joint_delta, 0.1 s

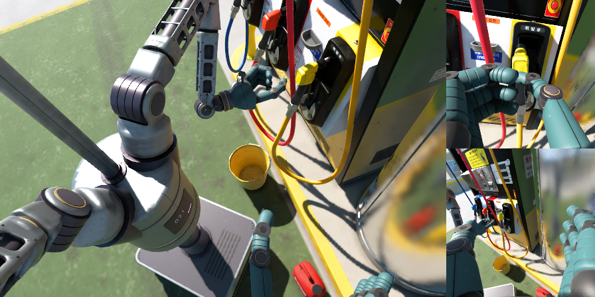R joints 16 24 4 109 62 73 -30, 637 -24 1526, 8 98 -18, 97 -12 -19, 202, tips 0 -119 232, 37 116 235, 0 116 235, -37 116 235. L joints 94 62 8 140 133 109 -117, 300 671 1122, 69 72 -10, 73 -68 12, 0, tips 0 -1 232, 37 -18 173, 0 -18 174, -37 -18 173. Torso joints 347. Camera 612 -152 2184, -33 36 -87, 89 43 -16

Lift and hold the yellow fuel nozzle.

L500499500500500498501541t500549510i500469543m500470543r500469543
